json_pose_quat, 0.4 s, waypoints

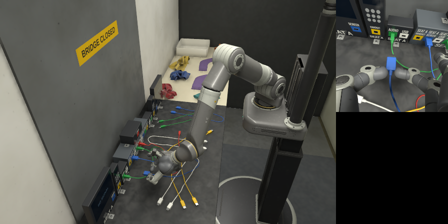R 563 431 100, 71 1 -70, 9 -99 7, 12, tips 0 -21 160, 30 95 176, 0 15 161, -30 95 176. Camera 225 1206 1047, 24 -78 -58, -96 -27 -3
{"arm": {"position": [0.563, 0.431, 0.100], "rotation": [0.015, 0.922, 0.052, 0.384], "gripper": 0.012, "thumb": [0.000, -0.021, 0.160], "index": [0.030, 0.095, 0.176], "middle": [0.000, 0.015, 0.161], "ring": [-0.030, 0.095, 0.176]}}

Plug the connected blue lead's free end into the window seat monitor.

{"arm": {"position": [0.599, 0.523, 0.090], "rotation": [0.014, 0.919, 0.027, 0.394], "gripper": 0.000, "thumb": [0.000, 0.007, 0.140], "index": [0.030, 0.094, 0.176], "middle": [0.000, -0.024, 0.129], "ring": [-0.030, 0.094, 0.176]}}
